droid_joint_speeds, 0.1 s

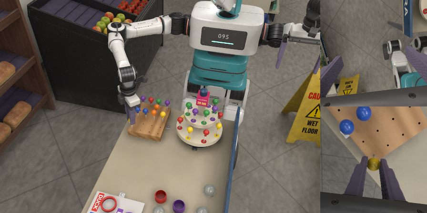R joints 95 55 -99 88 -87 86 -102, 506 -344 61, 0 0 -100, 72 70 0, 25. L joints 146 58 -105 103 -52 115 -130, 340 299 353, 0 0 -100, 0 -100 0, 128. Torso joints 314. Base. Camera 1386 25 1027, -71 -19 -68, -25 97 0

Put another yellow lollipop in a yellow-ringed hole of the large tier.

[0.44, -0.02, -0.03, 0.00, 0.23, 0.34, 0.01, 0.84, 0.00, 0.00, 0.00, 0.00, 0.00, 0.00, 0.00, 0.00, -0.002, 0.000, 0.000, 0.00]
